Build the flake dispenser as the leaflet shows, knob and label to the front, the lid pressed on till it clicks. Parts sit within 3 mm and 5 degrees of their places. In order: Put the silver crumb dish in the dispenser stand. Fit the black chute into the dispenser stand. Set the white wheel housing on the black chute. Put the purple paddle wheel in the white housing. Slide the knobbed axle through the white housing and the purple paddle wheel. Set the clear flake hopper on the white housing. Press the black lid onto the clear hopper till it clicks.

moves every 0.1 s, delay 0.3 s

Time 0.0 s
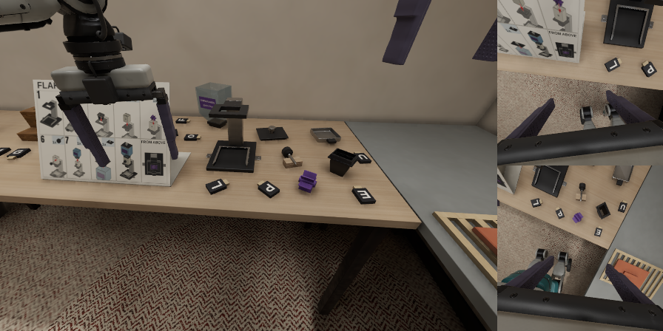C537 R560509317500600500598500519128e596477262 L442558333500600500598500519128e405502269

hold
R500498500 L500498500
R500494500e500494500 L500494500e500494500
R500487500e501487500 L500487500e500487500
R500482500e501481500 L500481500e500481500
R500477500e499478500 L500477500e500478500
R500473500e497477500 L500473500e502476500
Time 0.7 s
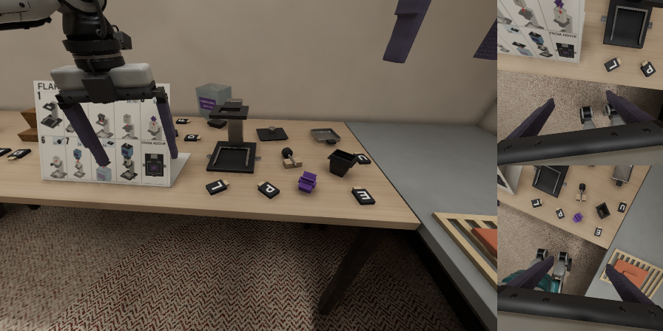C537 R559509317500600500598500519128e596476262 L442557333500600500598500519128e405502269

R500475500e498478500 L500475500e501478500
R500479500e500479500 L500479500e500479500
R500480500e501479500 L500481500e499480500
R500478500e500479500 L500479500e500479500
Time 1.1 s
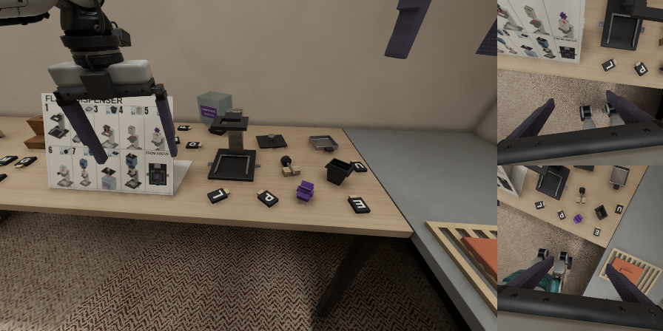C537 R560507317500600500598500519128e595476262 L442555333500600500598500519128e405501269

R500480500e500479500 L500480500e500479500
R500480500e500479500 L500479500e500479500
R500479500e500479500 L500479500e500479500
R500478500e500479500 L500479500e500479500
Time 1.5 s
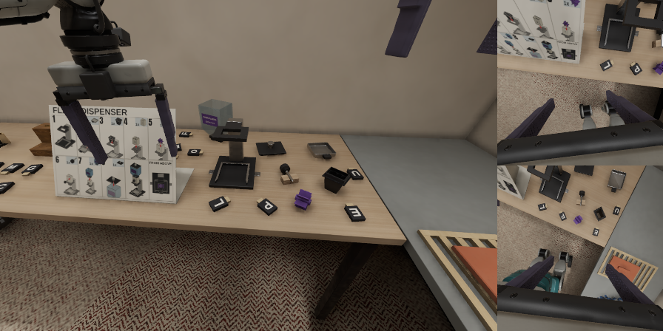C537 R560507317500600500598500519128e595476262 L442556333500600500598500519128e405501269

R500480500e500479500 L500480500e500479500
R500480500e500479500 L500480500e500479500
R500480500e500479500 L500480500e500479500
R500482500e501480500 L500482500e499480500
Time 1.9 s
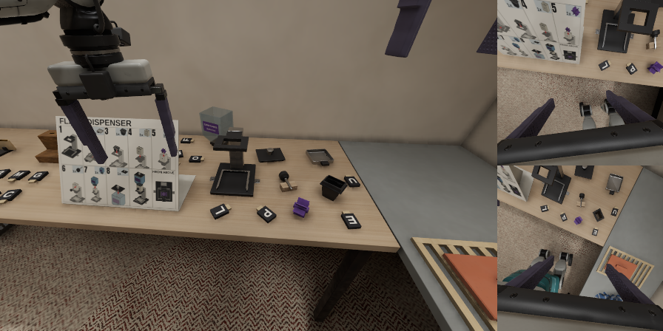C537 R560507317500600500598500519128e595476262 L442556333500600500598500519128e405501269

R500487500e504482499 L500487500e498483500
R500493500e503489500 L500493500e498490500
hold
hold
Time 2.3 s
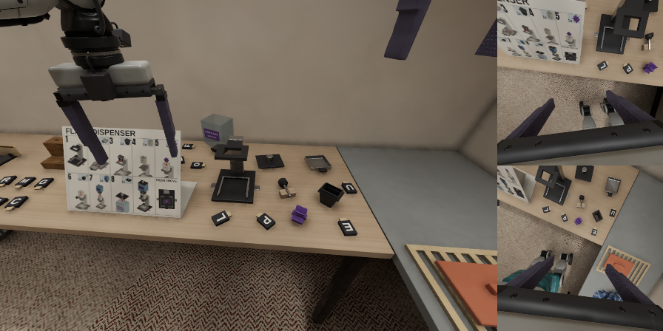C537 R559509317500600500598500519128e596476262 L442557333500600500598500519128e405502269

hold
hold
hold
B504500500
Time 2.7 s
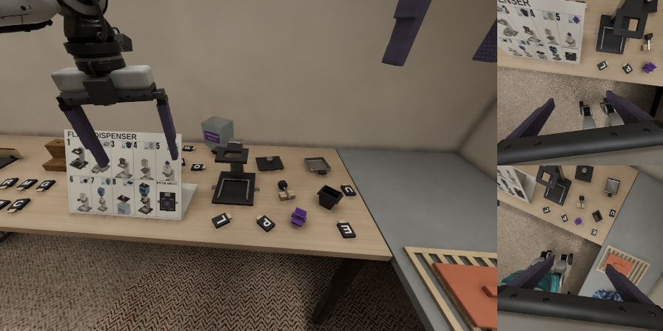C537 R560509317500600500598500519128e596477262 L442558333500600500598500519128e405502269

B516500500
B531500499
B545500498
B553500498
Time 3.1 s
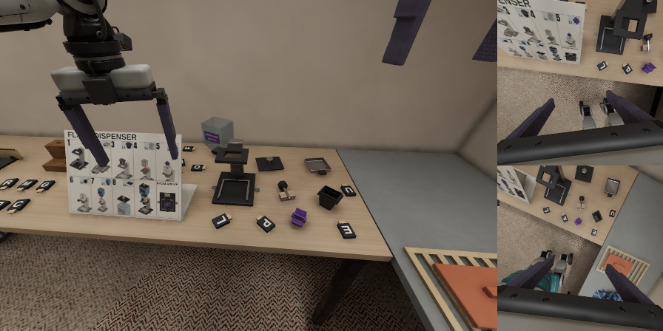C536 R559509317500600500598500519128e596477263 L442557333500600501598500519128e405502270

B557500498
B555500499
B548500499
B536500499
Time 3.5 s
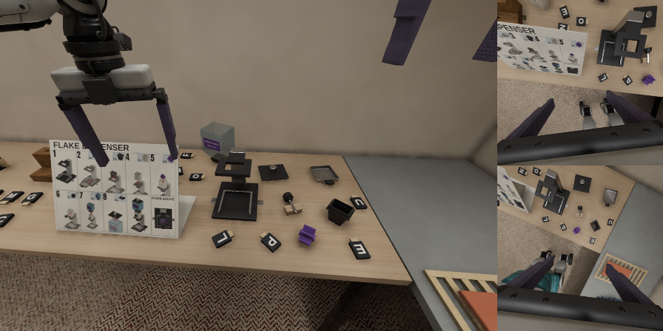C537 R560509317500600500598500519128e596477262 L442558333500600500598500519128e405502269

B522500499
hold
hold
R504511499503500501460 B500500500
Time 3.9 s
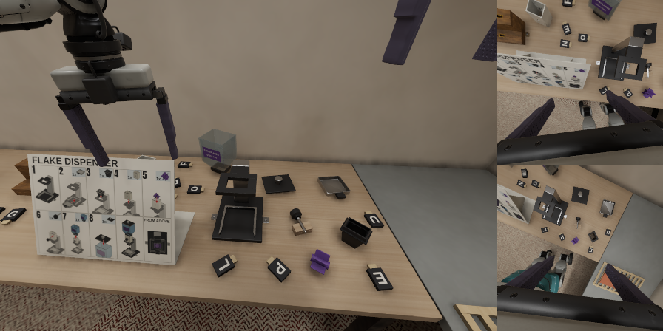C537 R560509317500600499598500519128e596476261 L442558333500600500598500519128e405502268

R508526503506500501460
R513540508508501501460
R515546507510501502500
R515548505511501503500
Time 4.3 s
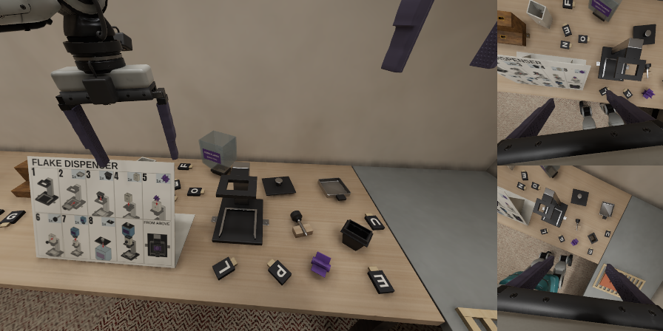C537 R561515318499600504598500519128e601479260 L442557333500600500598500519128e405502269

R515549506511501502500
R515550507510500502500
R515549507511500502460
R516549507511501502470
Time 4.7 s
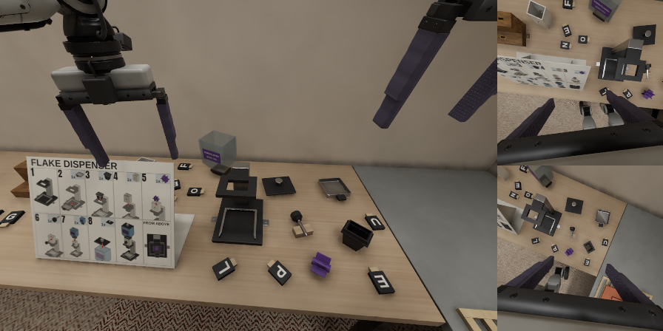C537 R568536321497598520599500517107e618492254 L442557333500600500598500519128e405502269

R516549509511501501500
R515548512510501501500
R514547516509501501500
R514546520508501501500e503587508
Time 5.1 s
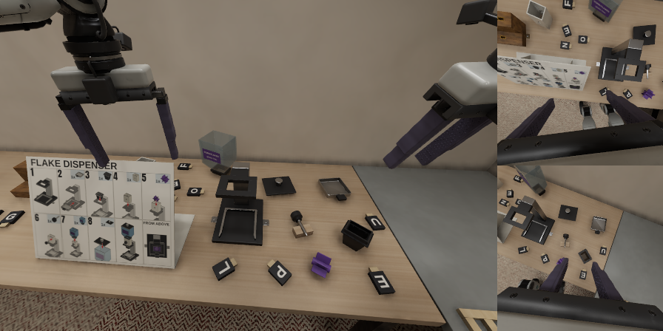C537 R575557324494593536599500516058e632516251 L442557333500600500598500519128e405502269

R514546523507501501500e494579504
R515545526505501500500e493554496
R515542529504501500500
R514540532503502500500
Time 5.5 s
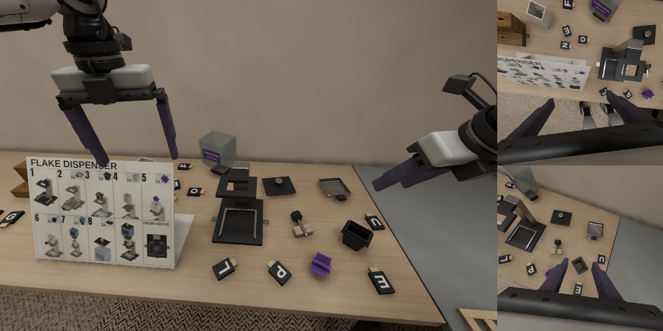C537 R580578333492588548599501516058e634552254 L442558333500600500598500519128e405502269

R513539535503502499500
R513537537e498502508
R513537537502501500500e492514512
R513537537503502500500e488524513
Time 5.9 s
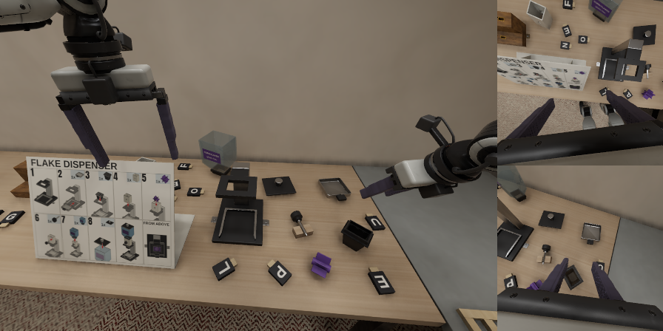C537 R585596346492585552599500514058e632560253 L442558333500600500598500519128e405502269

R513537537e485527514
R510535534502501500500e483525515
R507533529e484522513
R505526520
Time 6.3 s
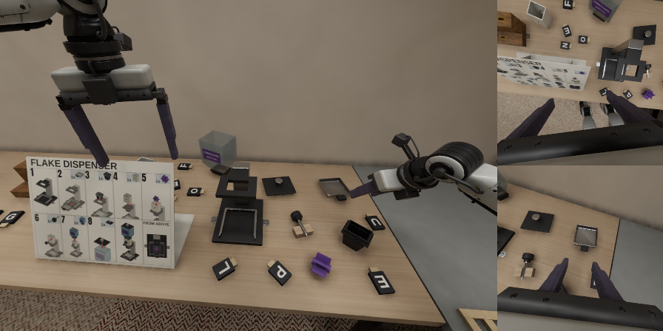C537 R590612362493584554599500513058e627569259 L442557333500600500598500519128e405502269

R503518513
R503509506
R502504502
hold
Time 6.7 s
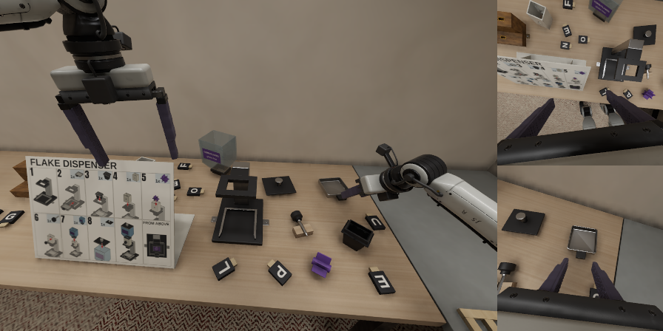C537 R591623372493583555599500512058e621576264 L442557333500600500598500519128e405502269

hold
hold
hold
R499508507
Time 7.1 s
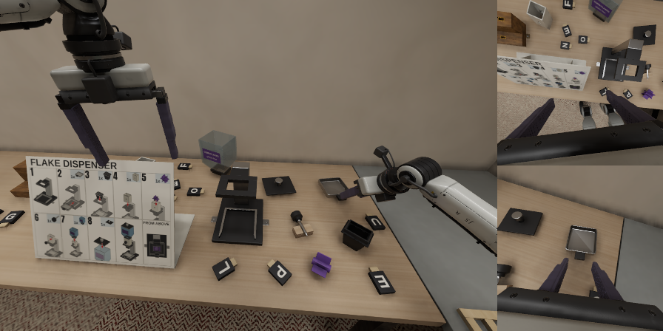C537 R591624372493583555599500512058e621577265 L442557333500600500598500519128e405502269

R498517514
R497523516e489506511
R498523516e491502511
R498519513e494500510
R499514510e496498508
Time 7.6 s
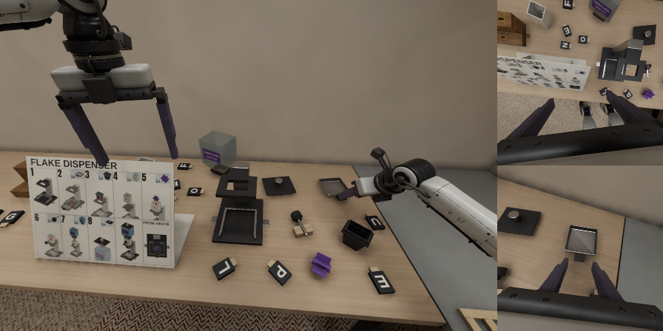C537 R591629376493583555599500512058e617579268 L442557333500600500598500519128e405501269

R500508506e498498504
R500503502
hold
hold
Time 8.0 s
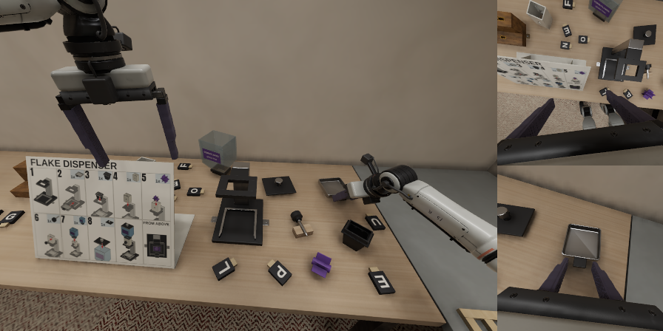C537 R590637381494583555599500512058e615579272 L442558333500600500598500519128e405502269

R500501500500501500460
R500501500500500500460
R500500500500500500460
R501500500500500500460
R500500500500500500469
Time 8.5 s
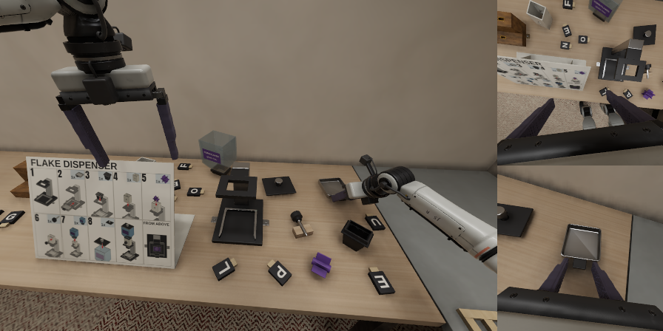C537 R590637382494583556599500511057e615579272 L442558333500600500598500519128e405502269

hold
R500497500
R500487500
R498475499
